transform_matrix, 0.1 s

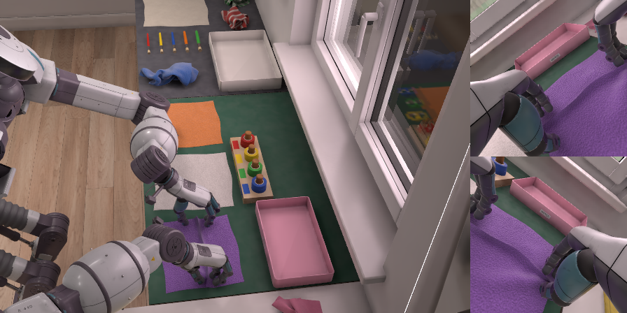R 700 -334 21, 0 0 -100, 98 21 0, 16, tips 22 40 153, 30 75 154, 6 78 154. L 670 -135 25, 4 -1 -100, -100 0 -4, 45, tips 21 -25 153, 30 -90 155, 6 -90 155. Base. Camera 675 -1175 1287, 7 72 -69, 100 -6 4
right matrix: -0.212 0.977 0.000 0.700 0.977 0.212 0.003 -0.334 0.003 0.001 -1.000 0.021; gripper: 0.016; thumb: 0.022 0.040 0.153; index: 0.030 0.075 0.154; middle: 0.006 0.078 0.154
left matrix: 0.001 -0.999 0.039 0.670 -1.000 -0.001 -0.006 -0.135 0.006 -0.039 -0.999 0.025; gripper: 0.045; thumb: 0.021 -0.025 0.153; index: 0.030 -0.090 0.155; middle: 0.006 -0.090 0.155
base: 0.000 0.000 0.000

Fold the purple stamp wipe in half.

right matrix: -0.212 0.977 0.001 0.700 0.977 0.212 0.003 -0.335 0.003 0.002 -1.000 0.020; gripper: 0.018; thumb: 0.022 0.038 0.153
left matrix: 0.001 -0.999 0.048 0.668 -1.000 -0.001 -0.004 -0.135 0.004 -0.048 -0.999 0.025; middle: 0.006 -0.091 0.155
